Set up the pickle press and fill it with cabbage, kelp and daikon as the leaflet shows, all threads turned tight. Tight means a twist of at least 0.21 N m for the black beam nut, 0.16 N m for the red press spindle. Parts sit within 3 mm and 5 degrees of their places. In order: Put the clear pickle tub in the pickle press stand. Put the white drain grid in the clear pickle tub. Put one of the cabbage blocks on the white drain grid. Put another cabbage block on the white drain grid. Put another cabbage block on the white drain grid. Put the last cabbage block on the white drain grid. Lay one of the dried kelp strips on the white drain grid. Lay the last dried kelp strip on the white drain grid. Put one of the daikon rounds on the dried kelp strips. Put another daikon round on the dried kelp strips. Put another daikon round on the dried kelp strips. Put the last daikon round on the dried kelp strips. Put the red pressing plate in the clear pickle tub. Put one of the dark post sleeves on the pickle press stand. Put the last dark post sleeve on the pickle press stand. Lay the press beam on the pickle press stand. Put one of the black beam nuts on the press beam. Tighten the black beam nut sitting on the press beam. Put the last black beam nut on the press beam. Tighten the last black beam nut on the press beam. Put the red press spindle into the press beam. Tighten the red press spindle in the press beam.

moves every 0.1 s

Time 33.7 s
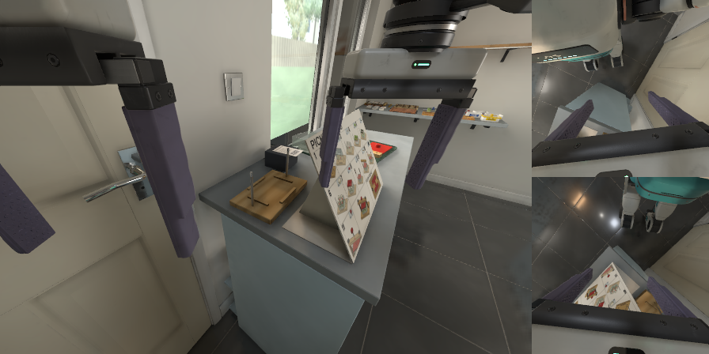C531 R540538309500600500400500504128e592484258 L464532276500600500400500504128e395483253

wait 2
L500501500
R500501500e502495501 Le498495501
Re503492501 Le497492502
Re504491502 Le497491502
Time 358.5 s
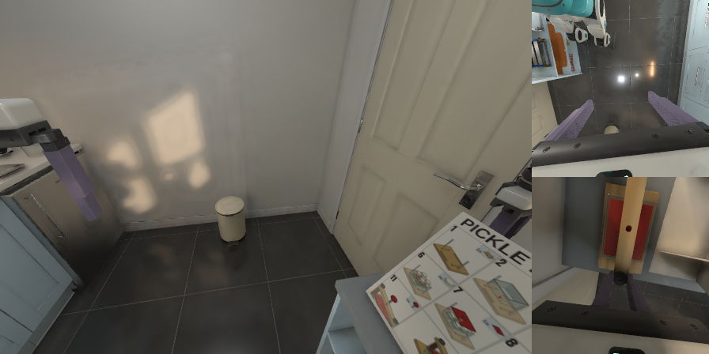C531 R642597326500600500402500479029e627541254 L412550302500600500403500475128e370512247

hold
hold
R500500500500500500510
hold
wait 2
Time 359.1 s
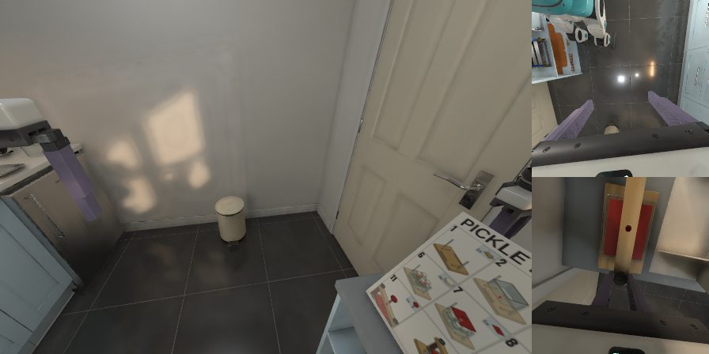C531 R642597326500600500402500480039e627541254 L412550302500600500403500475128e370512247

hold
hold
R500500500500496500500
R500500500500478500500
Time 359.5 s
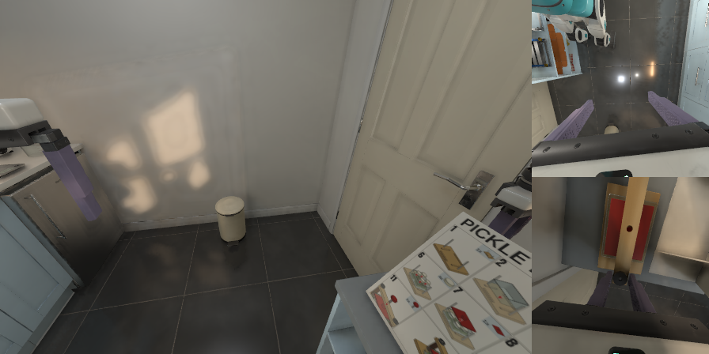C531 R642597326500600500404500473039e627541254 L412550302500600500403500475128e370512247

R500500500500459500500
R500500500500451500500
R500500500500450500500
R500500500500449500500
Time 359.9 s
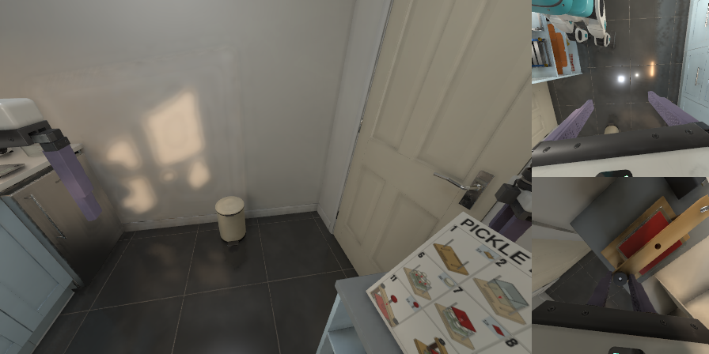C531 R643597326500600500447500415039e627541254 L412550302500600500403500475128e370512247

R500500500500449500500
R500500500500449500500
R500500500500449500500
R500500500500449500500
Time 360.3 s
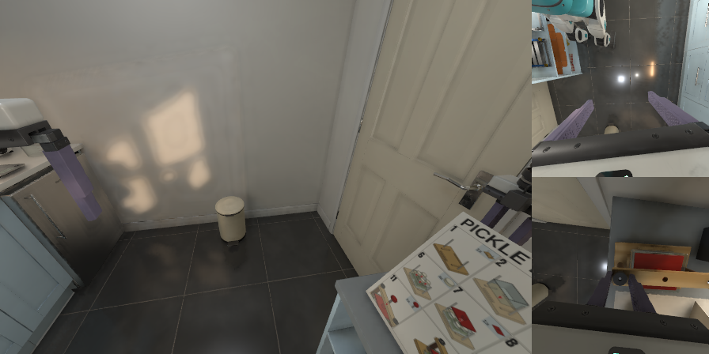C531 R643597326500600500521500402039e627541254 L412550302500600500403500475128e370512247

R500500500500449500500
R500500501500449500500
R500500501501449500500e501496498 Le500500500
R500500500501449500500
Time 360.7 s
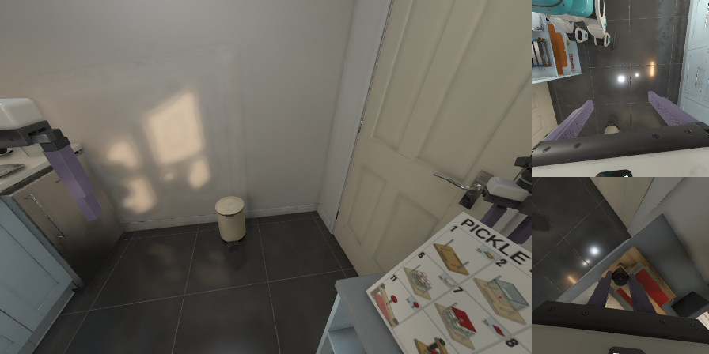C531 R643597326500600500584500445039e627541254 L412550302500600500403500475128e370512247

R500499499500449500500
R500500500500449500500
R500500500500449500500
R500500500500449500500
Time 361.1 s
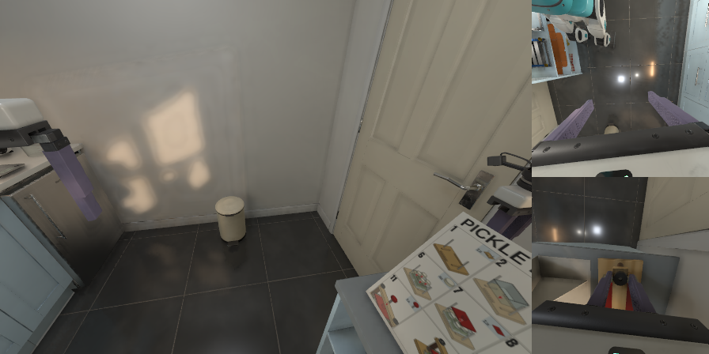C531 R642597326500600500598500520039e627540254 L412550302500600500403500475128e370512247

R500500500500450500500
R500500500500450500500
R500500500500449500500
R500500500500449500500
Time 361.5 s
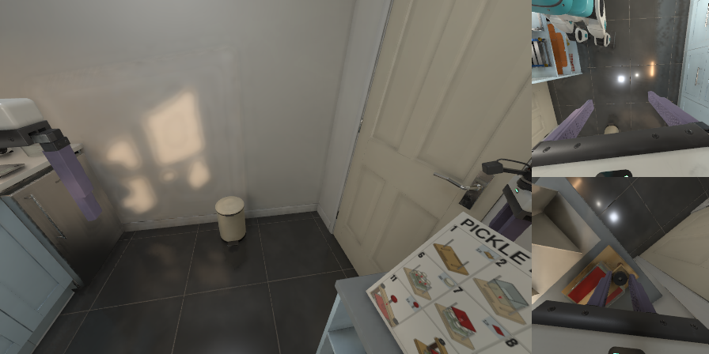C531 R642597326500600500557500582039e627540254 L412550302500600500403500475128e370512247

R500500500500449500500
R500500500500449500500
R500500500500452500500
R500500500500467500500
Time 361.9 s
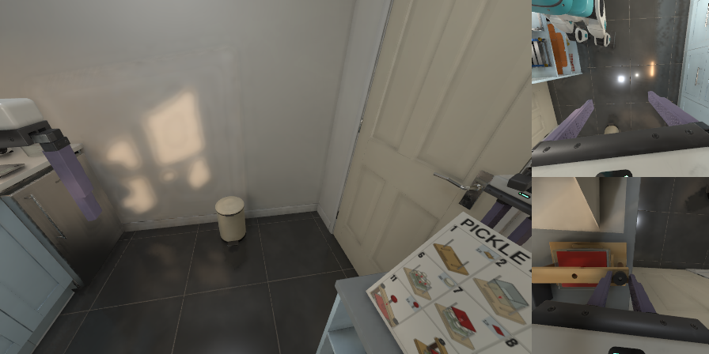C531 R642597326500600500488500599039e627541254 L412550302500600500403500475128e370512247

R500500500500484500500
hold
R500500500500499500500
hold
R500500500500500499485
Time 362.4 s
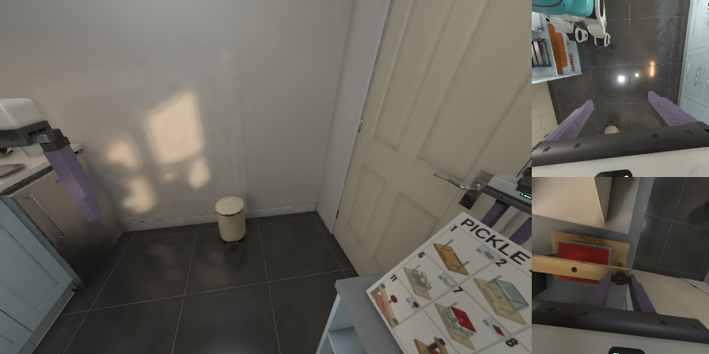C531 R642597326500600500479500598039e627541254 L412550302500600500403500475128e370512247

hold
R500500500500500500500
hold
R500500500
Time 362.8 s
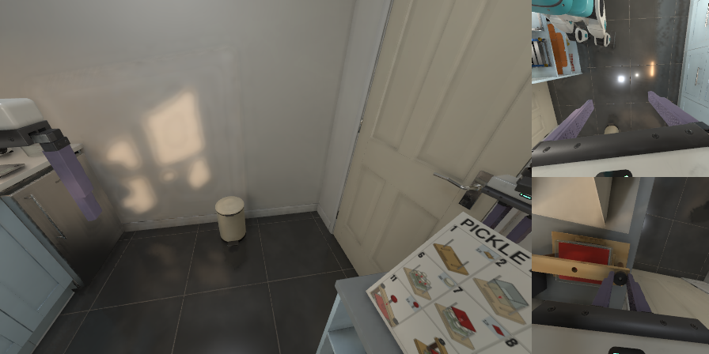C531 R642597326500600500479500598029e627541254 L412550302500600500403500475128e370512247

hold
R500500500500512500494
R500500500500533500500
R500500500500547500500e500497499 Le500500500
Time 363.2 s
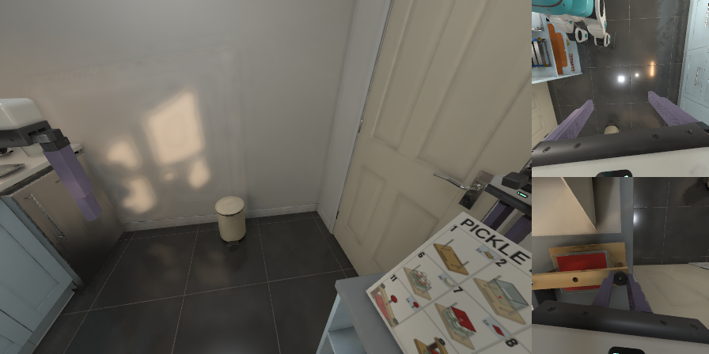C531 R642597326500600500512500599029e627541254 L412550302500600500403500475128e370512247

R500500500500551500500
R500500500500552500500
R500500500500552500500
R500500500500551500500
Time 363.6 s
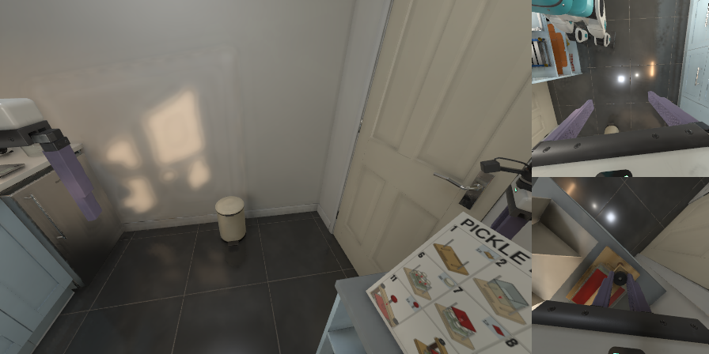C531 R642597326500600500579500562029e627540254 L412550302500600500403500475128e370512247

R500500500501551500500
R500500500501552500500
R500500500500552500500
R500500500500552500500
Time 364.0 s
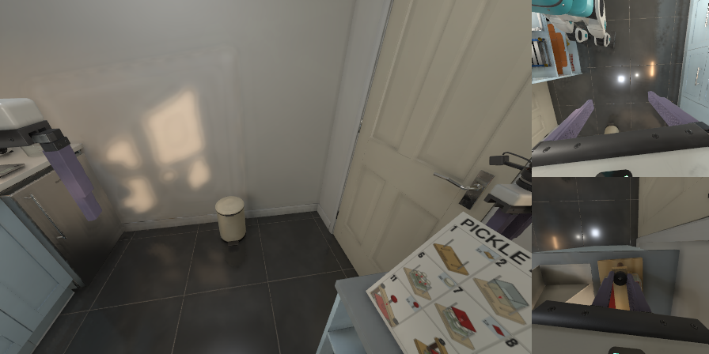C531 R642597326500600500599500488029e627541254 L412550302500600500403500475128e370512247

R500500500500552500500
R500500500500551500500
R500500500500551500500
R500500500500552500500
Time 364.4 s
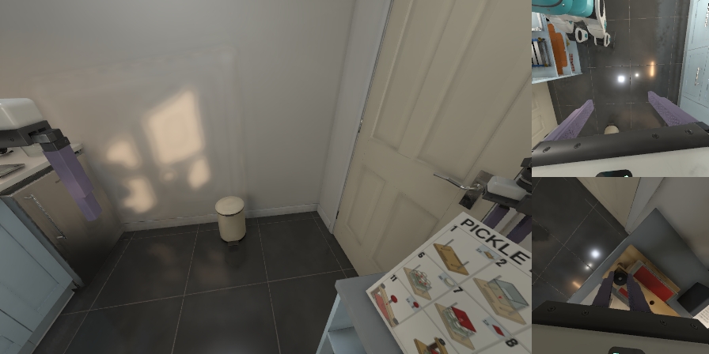C531 R643597326500600500562500422029e627541254 L412550302500600500403500475128e370512247

R500500500500552500500e502498498
R500500500500552500500
R500500500500552500500
R500500500500552500500
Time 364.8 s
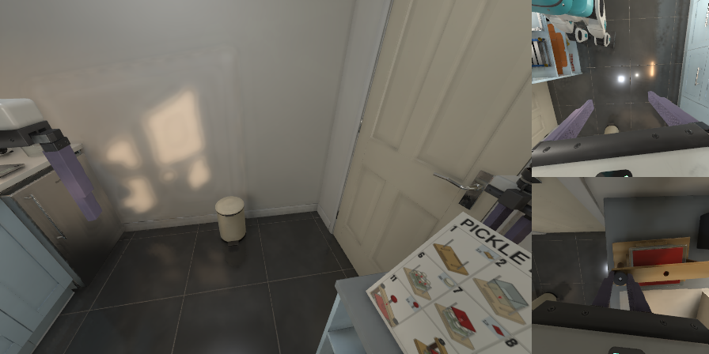C531 R643597326500600500488500401029e627541254 L412551302500600500403500475128e370512247

R500500500500552500500
R500500500500551500500
R500500500500551500500
R500500500500542500500
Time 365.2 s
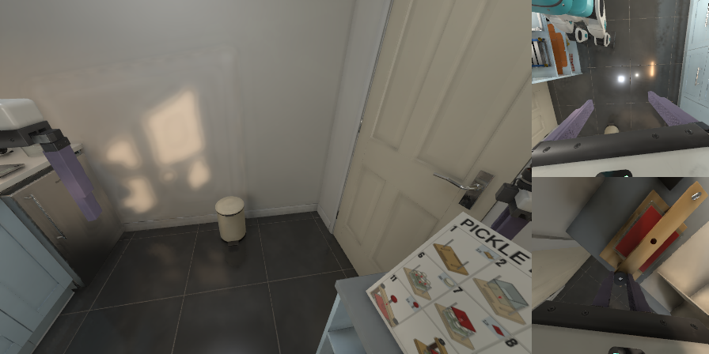C531 R643597326500600500423500436029e627542254 L412551302500600500403500475128e370512247

R500500500500525500500
R500500500500512500500
hold
hold
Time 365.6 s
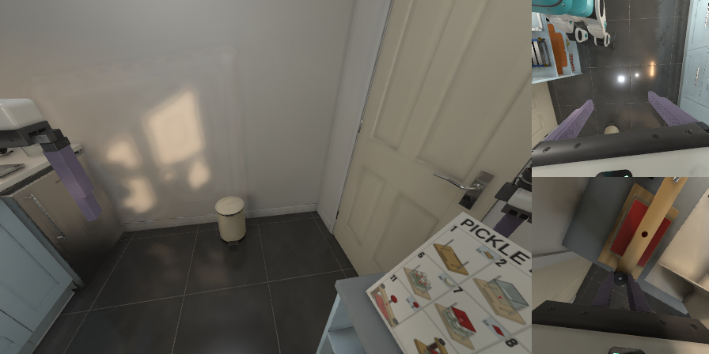C531 R642597326500600500414500448029e627542254 L412551302500600500403500475128e370512247

R500500500500501500518
hold
hold
hold
hold
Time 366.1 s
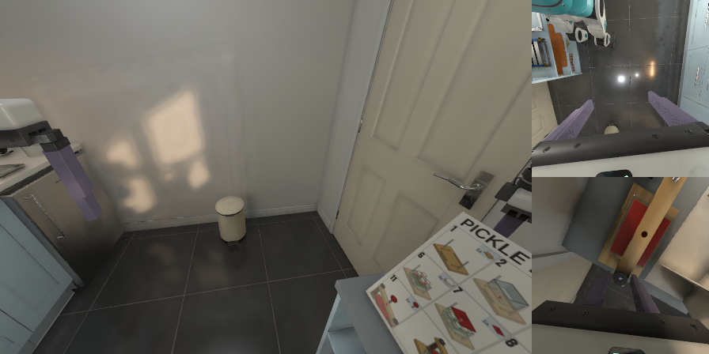C531 R642597326500600500414500449047e627542254 L412551302500600500403500475128e370512247

hold
R500491500
R500482500500499500500
R502484499500494500500
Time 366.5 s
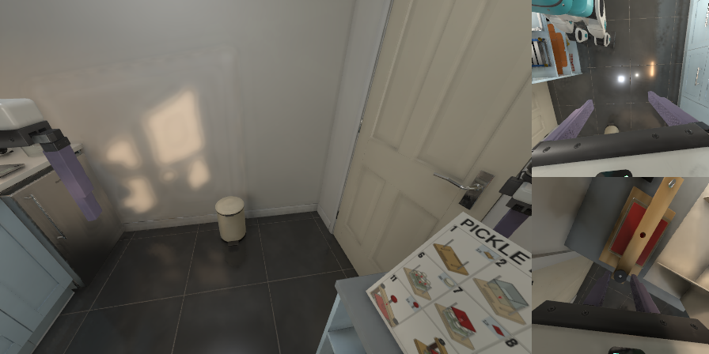C531 R643593326500600500415500447047e627541254 L412551302500600500403500475128e370512247

R505492498500489500496
R506496498500487500500
R506496498500488500500
R504497499500491500500
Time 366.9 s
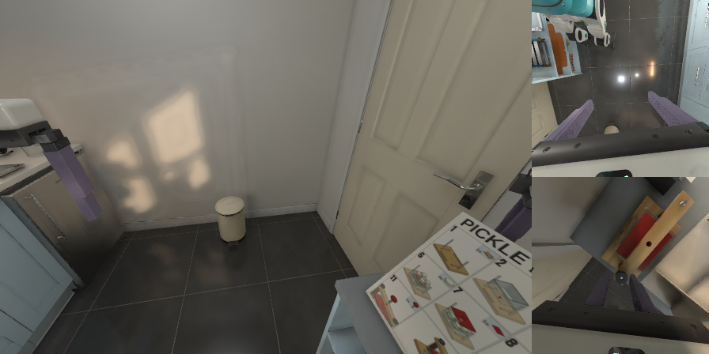C531 R645590325500600500426500433043e626539255 L412551302500600500403500475128e370512247

R503498499500493500500
hold
hold
hold
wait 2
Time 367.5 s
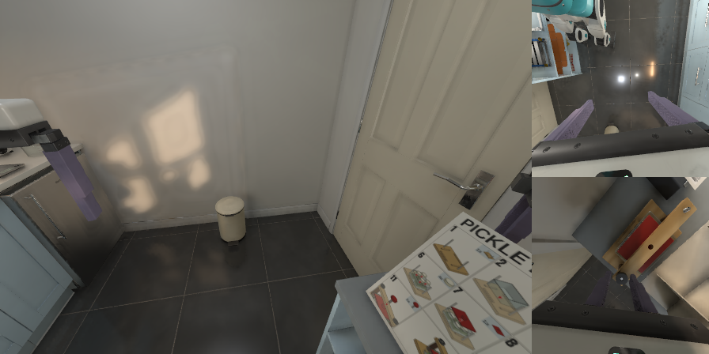C531 R646590325500600500429500430043e626539255 L412551302500600500403500475128e370512247

B499500497
B496500488
B491500475
R501500498 B486500462
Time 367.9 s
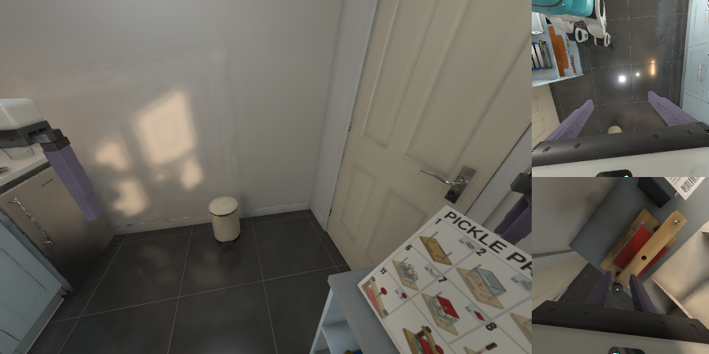C531 R646590325500600500429500430043e626539257 L412551302500600500403500475128e369512245

L502499499 B481501451
R501500499 B478501441
L500500500 B475502434
R501500499 B474502429
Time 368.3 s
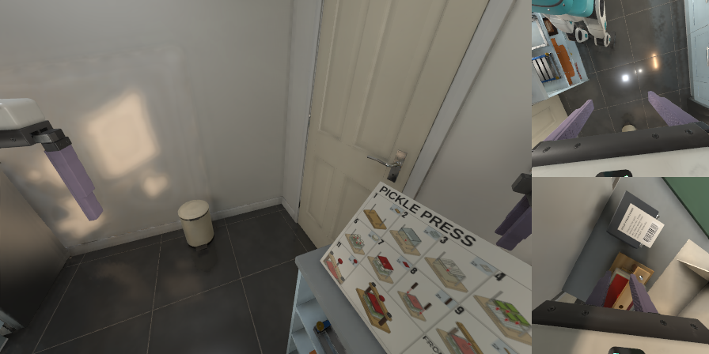C531 R646590325500600500429500430043e625539259 L413551302500600500403500475128e369512245

L500500500 B473502426
B473502426
B473502428
B475501432
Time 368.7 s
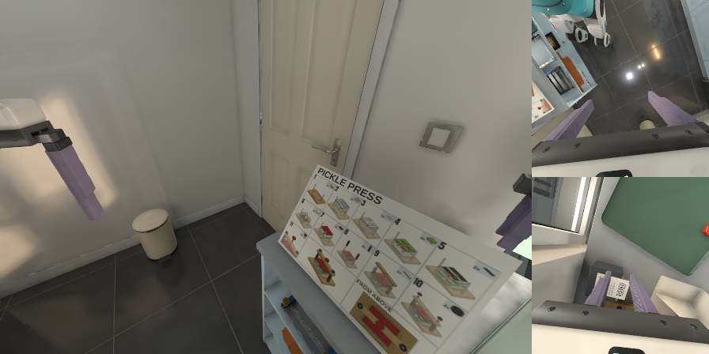C531 R646590325499600500429500430043e625539259 L413551302500600500403500475128e369512245

B477501439
B481501448
R499500501 B485501458
B489501470
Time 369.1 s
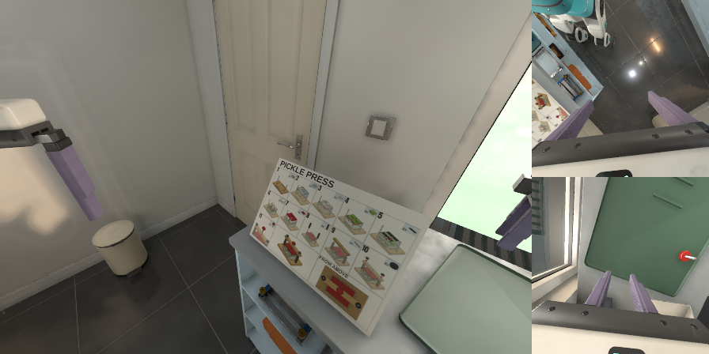C531 R646590325499600500429500430043e626539256 L413551302500600500403500475128e369512246

R499500502 L499500500 B494500483
B499500492
R498500502 B504500487
L499501501 B510500472
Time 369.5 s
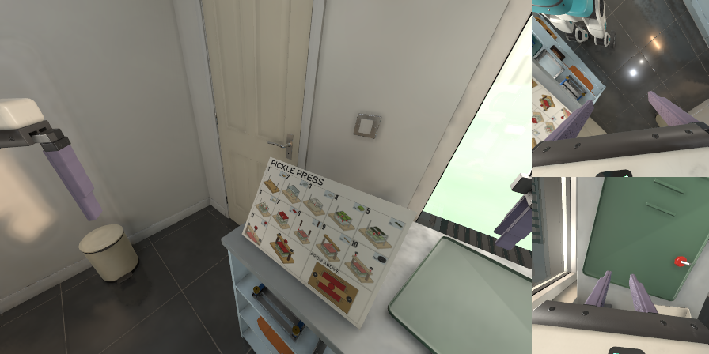C531 R645590325500600500429500430043e626539256 L413551302500600500403500475128e370512245

R502501499 L501500501 B515499456
B519499444
R502501499 L502500501 B522499436
B523498433
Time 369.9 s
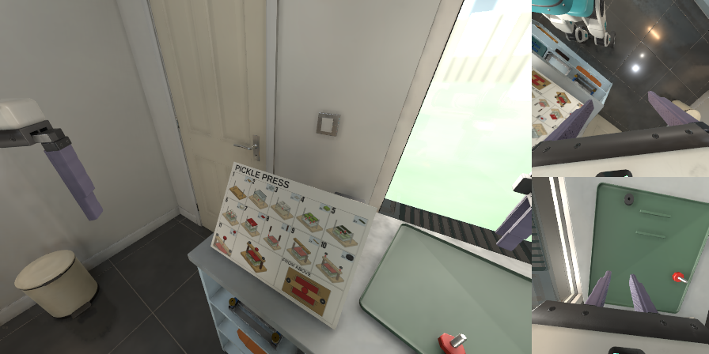C531 R646590325500600500429500430043e625539256 L413550302500600500403500475128e369512242

B522498434
B520499440
B517499450
B512500463
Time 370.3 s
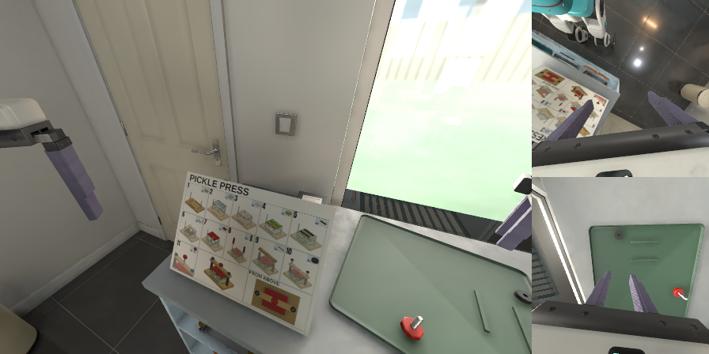C531 R646590325499600500429500430043e626539255 L413551302500600500403500475128e369512244

R499500500 B506500479
R499499500 L499500499
R498499501 L498500498
hold
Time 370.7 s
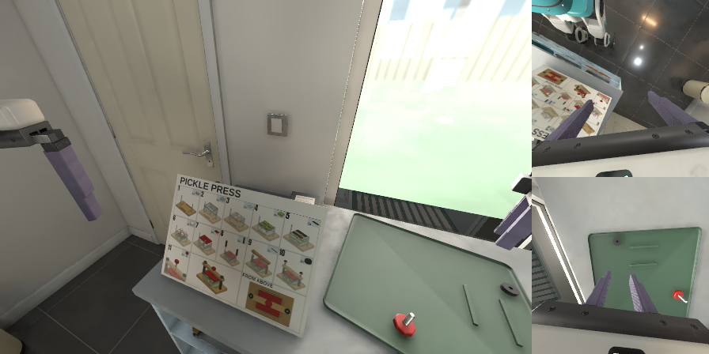C531 R645590325499600500429500430043e627539255 L412551302500600500403500475128e370512247

hold
hold
hold
hold
R504507498500497500500
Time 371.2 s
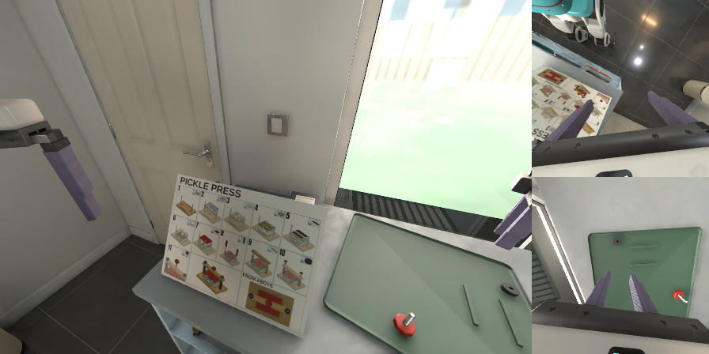C531 R645590325500600500429500430043e626539255 L412551302500600500403500475128e370512247

R510517495500493500500
R516527491500488500500
R520533488500485500500
R523537487500483500500
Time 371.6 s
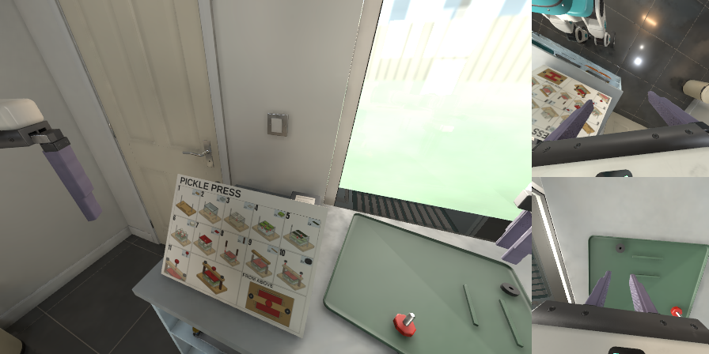C531 R652601322500600500441499419043e628543251 L412551302500600500403500475128e370512247

R523538488501482500500
R522537488501483499500
R521533488500485499500
R516525491500489500500
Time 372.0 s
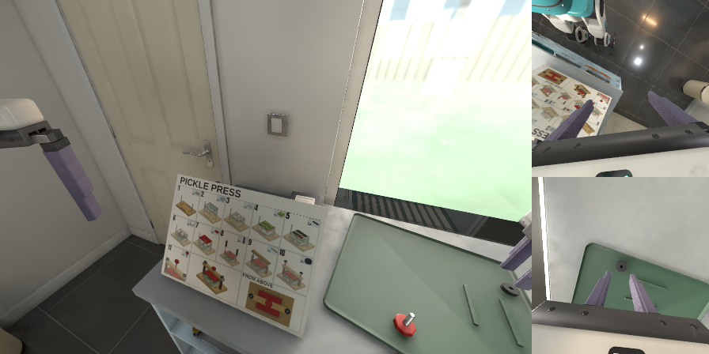C531 R661617316500600500464500407043e629547249 L412551302500600500403500475128e370512247

R510516495500493500500
R504508498500496499500
hold
hold
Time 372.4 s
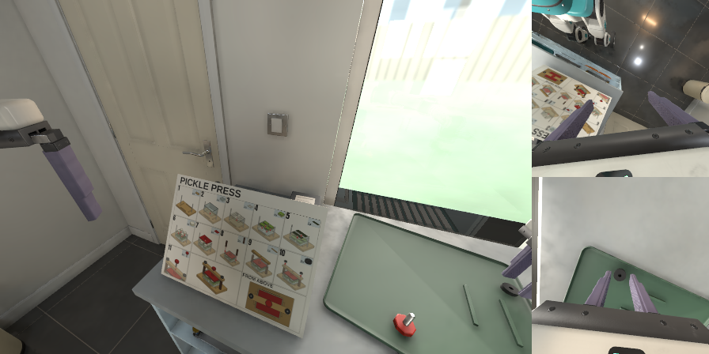C531 R664622315500600500471500404043e629549248 L412551302500600500403500475128e370512247

hold
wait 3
R500504501
R500508501
R499511501500500501500
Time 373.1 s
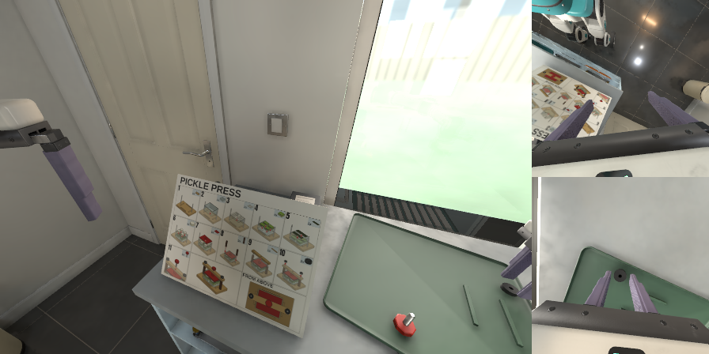C531 R664623315500600500470500404043e629549249 L412551302500600500403500475128e370512247

R499512501
R500510501
R500507500
R500504500
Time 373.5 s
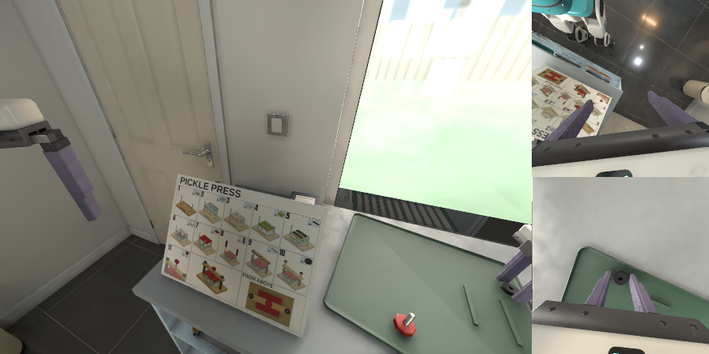C531 R664628315499600500471500404043e628551250 L412551302500600500403500475128e370512247

R500502500
hold
hold
R500499500500500500481
hold
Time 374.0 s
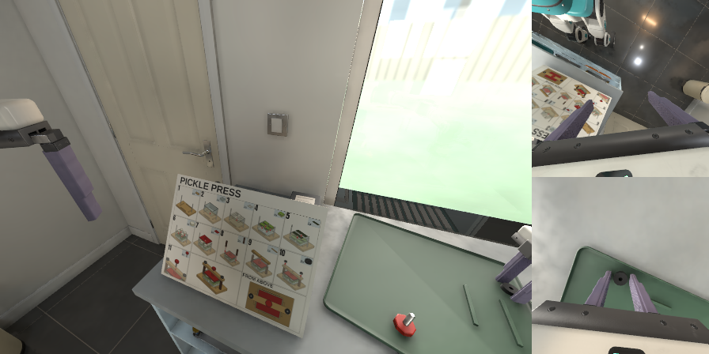C531 R664628315500600500471500404043e628551250 L412551302500600500403500475128e370512247

R500500500
hold
hold
hold
R500500500500500500493
R500500500500500500504
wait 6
R500494500
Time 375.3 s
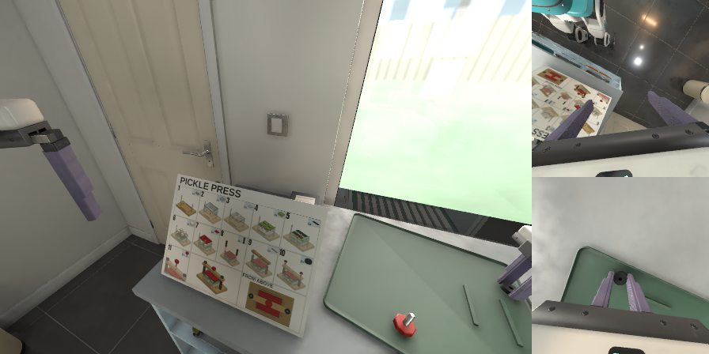C531 R664628315500600500471500404030e628551250 L412551302500600500403500475128e370512247

R499488500500499500500
R497484501500492500500
R493484503500485500500
R490485506500482500500
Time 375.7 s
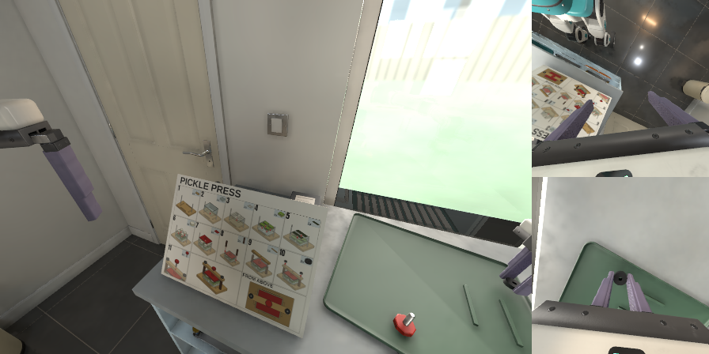C531 R662622316500600500482500402030e629549249 L412551302500600500403500475128e370512247

R488486506500482500500
R487487507500482500500
R486488506500481500500
R486489507500481500500
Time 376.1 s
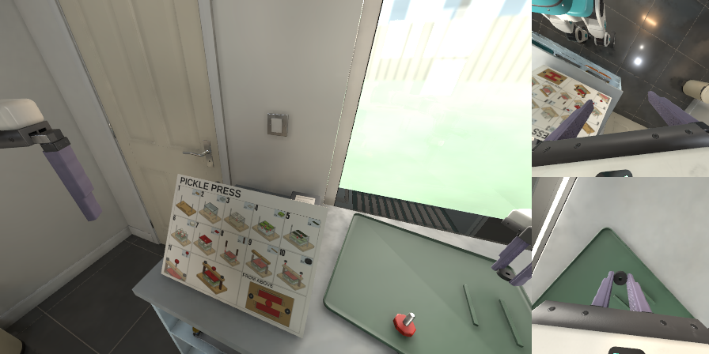C531 R657616319500600500510500401030e629547249 L412551302500600500403500475128e370512247

R486489507500481500500
R485489507500482501500
R486489508500482501500
R486489508500481500500
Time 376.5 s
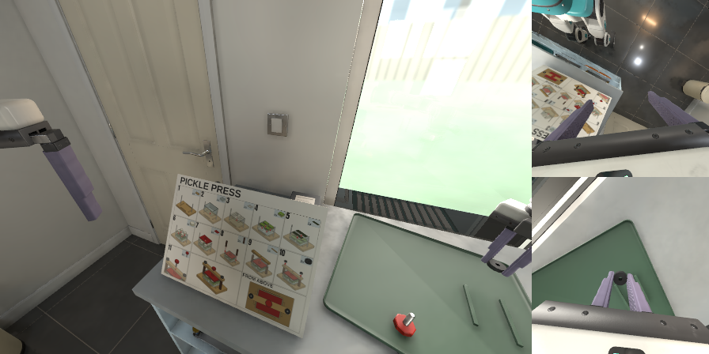C531 R650611322499600500538500408030e628546250 L412551302500600500403500475128e370512247

R485489507500481500500
R485489507500482500500
R486490507500482500500
R485490507500481500500
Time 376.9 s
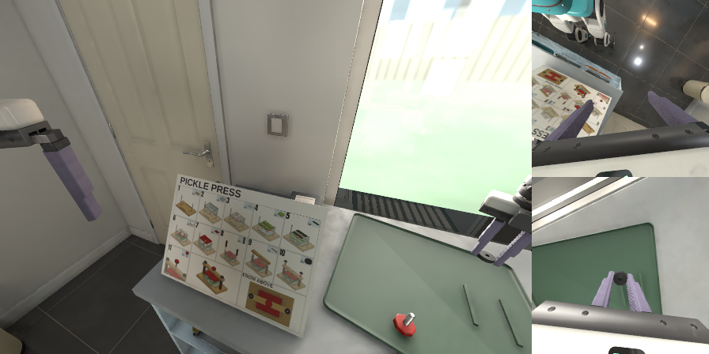C531 R644606325500600500563500422030e627545252 L412551302500600500403500475128e370512247

R485490507500481500500
R485490508500482500500
R485490508500482500500
R485490507500481500500
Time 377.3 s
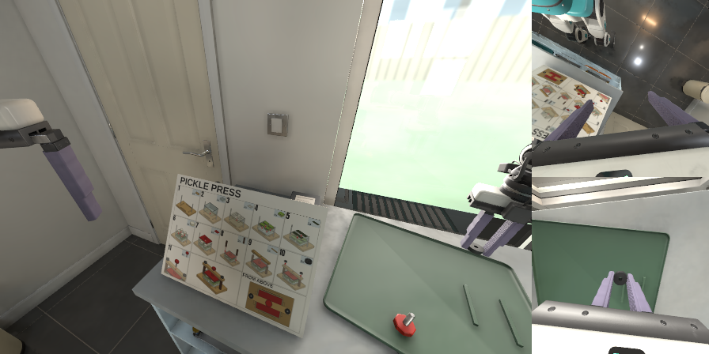C531 R637602329500600500582500443030e626544255 L412551302500600500403500475128e370512247

R486490507500481500500
R485490507500482500500
R485490507500482500500
R485490508500481500500
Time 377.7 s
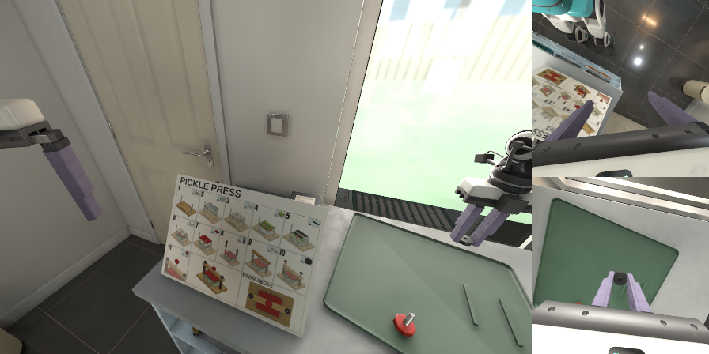C531 R631597332500600500595500469030e624542258 L412551302500600500403500475128e370512247

R485490508500481501500
R485490507500482501500e495492508 Le500500500
R486490507500482500500
R485490508500481500500
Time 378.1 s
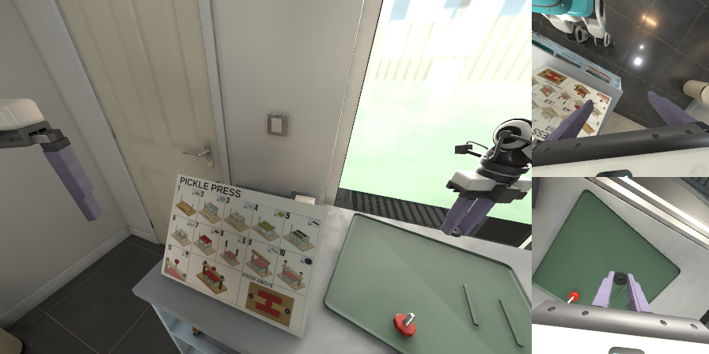C531 R624593335500600500600500498030e622540262 L412551302500600500403500475128e370512247

R485490508500482500500
R485490507500482500500
R485490507500481500500
R485490508500481500500
